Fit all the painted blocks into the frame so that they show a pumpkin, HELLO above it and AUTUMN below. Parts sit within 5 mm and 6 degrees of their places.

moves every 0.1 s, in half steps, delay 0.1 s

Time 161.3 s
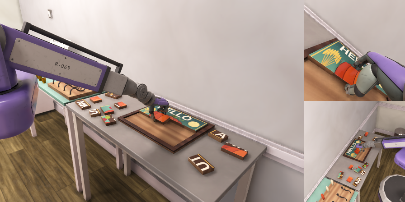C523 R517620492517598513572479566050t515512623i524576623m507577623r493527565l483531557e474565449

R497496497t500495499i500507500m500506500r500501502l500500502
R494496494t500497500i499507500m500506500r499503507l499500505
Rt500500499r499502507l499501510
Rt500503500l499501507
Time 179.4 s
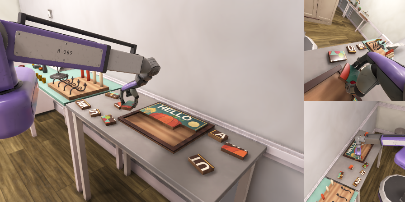C523 R481608497499600500413500550046t515515622i524576623m507577623r492528564l483531556e491550467

R582498455499570499500
R582498455499572499500
R582498455501572499500
R580498454500570497500
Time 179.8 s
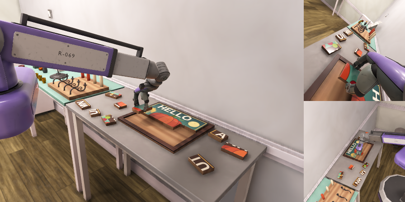C523 R497608489499600499446500584046t515515622i524576623m507577623r492528564l483531556e497550451

R580498454500570497500
R580498454499570499500
R579498455500570497500
R579498455500570497500
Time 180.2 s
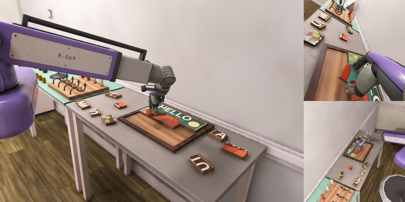C523 R513608480499600500490500600046t515515622i524576623m507577623r492528564l483531556e499550439

R579498455500572497500
R580502457499570499500
R580508457499570499500
R577516459499566499500
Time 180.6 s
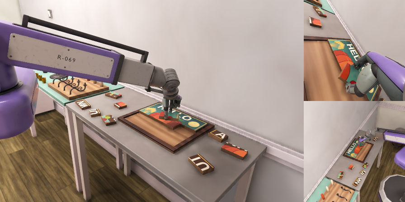C523 R528608472499600500537500593046t515515622i524576623m507577623r492528564l483531556e501550433

R567524463499562499500
R553526472499548496500
R536522480499534496500t502513498m499493498
R522516488499518499500
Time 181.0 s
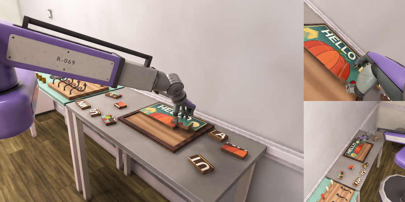C523 R541613465499600501569500572046t515515622i524576623m507577623r492528564l483531556e504555431

R509506495499508499500
R501500499
hold
hold
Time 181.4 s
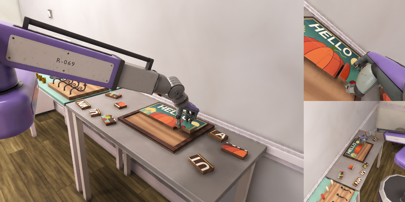C523 R543615464500600500573500568046t516515622i524576623m506576623r492528564l483531556e504556432

R497506497502498496500
R493512496503498494500
R493518496504498493500
R494516497
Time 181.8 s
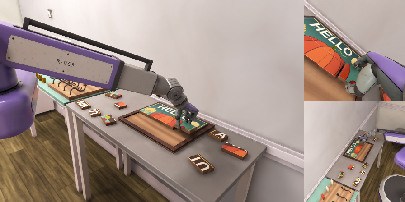C523 R542616464502600501573498569046t516515622i524576623m506576623r492528564l483531556e502558431

R497510500503500497500
R496504501503500497500
R494502500507500493500
R493504498513498488500
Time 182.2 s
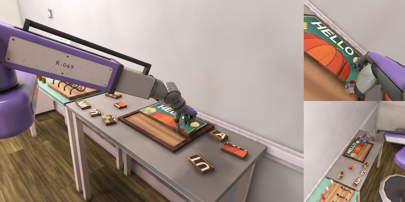C523 R542618464505600503572494569046t516515622i524576623m506576623r492528564l483531556e500560430

R494506494516500485500
R494506494516500485500t500510498i500495499m500496499
R499504499510500490500t500503500i500498500m500499500r500500499
R501500501t500499500i500501500m500501500r500501500
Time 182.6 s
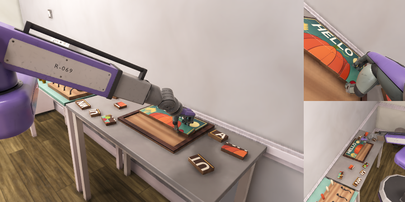C523 R541620464514598513571481568047t516515622i524576623m506577622r493528564l483531556e496565426

R503498503r499500500
R501498501500500500500t500499500i500501500m500501500r500499500
Ri500501500m500501500r500499500
Rt500497500i500503500m500503500r500500499
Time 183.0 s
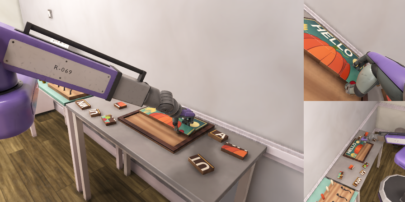C523 R541620465515598514571480567050t516513622i524578623m506578623r492528565l483531556e496565426

R497498497t500496500i500504500m500504500
R496496493t500497500i500504500m500504500r500501502l500500502
Rt499500500i500504500r499501506l499500505
Rt500502500r499500506l499501510
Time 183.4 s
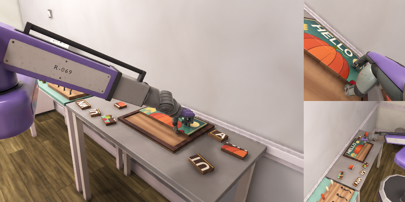C523 R541619464515598514571480568057t516510622i524582623m506582623r493529566l483531557e496565426

R499498499i500501500r499502509l499500506
Rt500501500l500500504
Rr500502505l500500505
R499490499r500501503l500501506
